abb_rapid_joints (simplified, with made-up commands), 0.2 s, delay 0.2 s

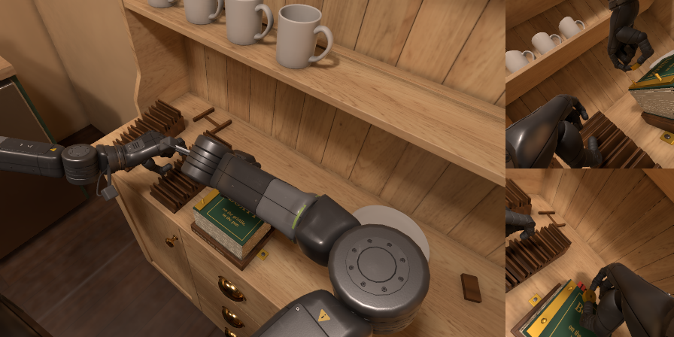R joints 111 27 -105 108 -114 72 -96, 493 -45 139, 0 -1 -100, 100 6 0, 10, tips 17 30 106, 18 63 108, 7 45 63, -10 43 56, -22 42 51. L joints 69 62 -85 125 -4 -35 82, 506 136 110, 56 -30 -77, -67 37 -64, 20, tips 17 -23 106, 17 -71 108, 6 -43 74, -10 -40 66, -22 -39 60. Torso joints 299. Base. Camera 120 -296 726, 57 31 -76, 51 -86 3
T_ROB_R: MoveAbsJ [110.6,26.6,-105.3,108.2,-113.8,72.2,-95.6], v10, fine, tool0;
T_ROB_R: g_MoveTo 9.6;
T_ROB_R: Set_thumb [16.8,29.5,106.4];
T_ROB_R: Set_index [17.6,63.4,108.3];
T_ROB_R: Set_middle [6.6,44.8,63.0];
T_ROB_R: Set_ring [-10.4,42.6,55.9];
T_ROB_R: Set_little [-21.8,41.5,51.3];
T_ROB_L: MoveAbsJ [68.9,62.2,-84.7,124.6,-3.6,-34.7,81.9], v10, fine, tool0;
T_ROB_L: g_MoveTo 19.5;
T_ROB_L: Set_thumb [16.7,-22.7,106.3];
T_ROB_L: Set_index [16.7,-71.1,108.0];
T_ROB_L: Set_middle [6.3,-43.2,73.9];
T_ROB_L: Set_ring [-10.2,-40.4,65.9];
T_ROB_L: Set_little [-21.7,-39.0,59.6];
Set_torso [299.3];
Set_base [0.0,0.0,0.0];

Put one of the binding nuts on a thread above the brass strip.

T_ROB_R: MoveAbsJ [108.9,21.5,-104.4,104.5,-114.3,70.8,-96.6], v150, fine, tool0;
T_ROB_R: g_MoveTo 0.0;
T_ROB_R: Set_thumb [16.0,33.4,104.3];
T_ROB_R: Set_index [18.7,56.4,105.3];
T_ROB_R: Set_middle [6.6,44.9,62.9];
T_ROB_R: Set_ring [-10.2,42.5,55.8];
T_ROB_R: Set_little [-21.4,41.5,51.4];
T_ROB_L: MoveAbsJ [68.9,62.2,-84.7,124.7,-3.7,-34.8,81.9], v10, fine, tool0;
T_ROB_L: g_MoveTo 19.9;
T_ROB_L: Set_thumb [16.7,-22.6,106.2];
T_ROB_L: Set_index [16.1,-71.4,107.8];
T_ROB_L: Set_middle [6.2,-43.1,73.9];
T_ROB_L: Set_ring [-10.2,-40.5,65.9];
T_ROB_L: Set_little [-21.2,-39.0,59.3];
Set_base [0.0,-0.1,0.0];
